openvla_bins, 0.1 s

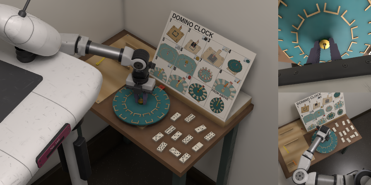R 8 33 1923, 2 71 70, 94 22 -25, 23. Base. Camera 1422, -2 -71 -70

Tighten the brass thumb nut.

128 128 128 128 130 130 0 128 128 128
